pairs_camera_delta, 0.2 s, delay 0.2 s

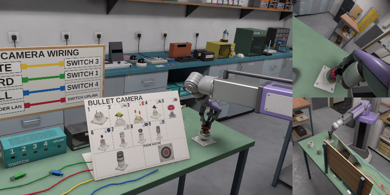R 275 111 1220, -7 93 35, 90 -9 43, 14, tips 14 33 122, 24 62 122, 6 61 122, -8 28 65, -17 31 56. Base. Camera 604, 8 -94 -35

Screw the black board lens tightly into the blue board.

position x=+0 y=+0 z=+1 rotation rx=-1.8 ry=+22.3 rz=+8.4 grip=-13 thumb thumb_x=+3 thumb_y=+14 thumb_z=-4 index index_x=-1 index_y=-6 index_z=-2 middle middle_x=+0 middle_y=-5 middle_z=-2 ring ring_x=+0 ring_y=+0 ring_z=-1 little little_x=+0 little_y=+0 little_z=+2 | base forward=+0 left=+0 turn_left=+0.0
